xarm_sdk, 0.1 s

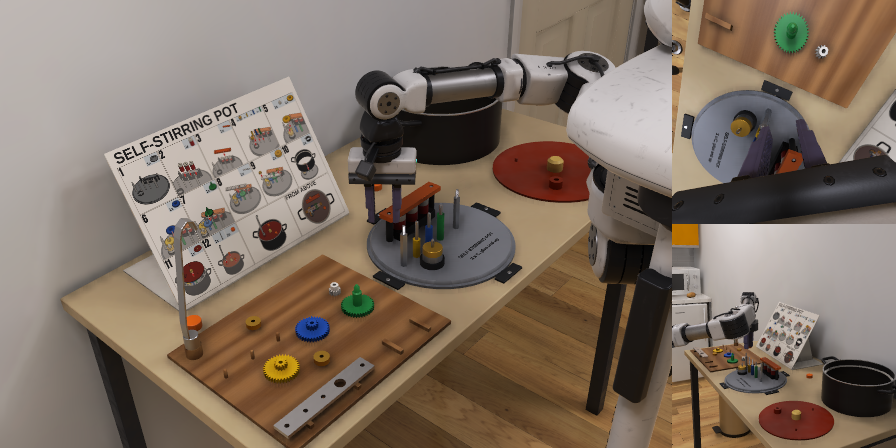R 651 94 124, 0 0 -100, 72 69 0, 31. Base. Camera -193 831 835, 67 -50 -54, -63 -78 -6
arm.set_servo_cartesian([651.0, 94.3, 124.4, -179.7, 0.1, 133.7])
arm.set_gripper_position(242)
base.move(0.0, 0.0, 0.0)

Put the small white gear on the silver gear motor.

arm.set_servo_cartesian([653.7, 148.7, 108.4, -180.1, -0.3, 140.2])
base.move(0.0, -0.1, 0.0)
